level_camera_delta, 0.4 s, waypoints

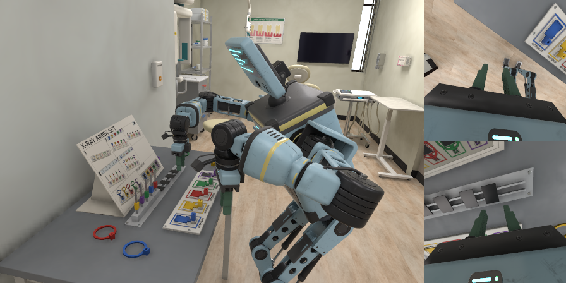R -132 557 1220, 1 100 0, 22 0 97, 37. L 48 432 688, 0 100 0, -12 0 99, 32. Base. Camera 605, 1 33 94, 100 -3 0

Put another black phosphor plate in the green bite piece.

R467508505500500501500 L500500500500500500500 B500500500
